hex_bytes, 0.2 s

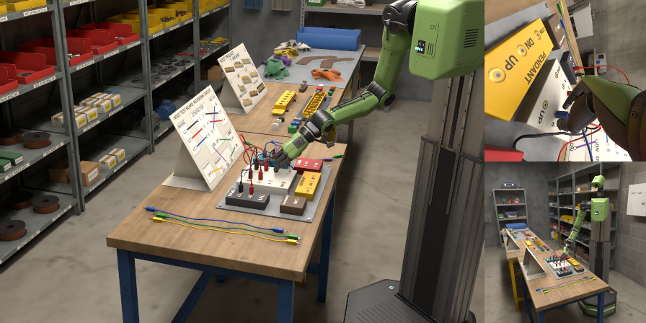R 143 814 1850, -55 77 32, -50 0 -86, 12, tips 15 28 124, 15 67 126, 6 43 74, -10 40 66. Base. Camera 1676, 0 40 92, 100 -1 0

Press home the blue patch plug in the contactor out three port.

7F8805811800800800DEB800800800800800800800800800800800800800800800
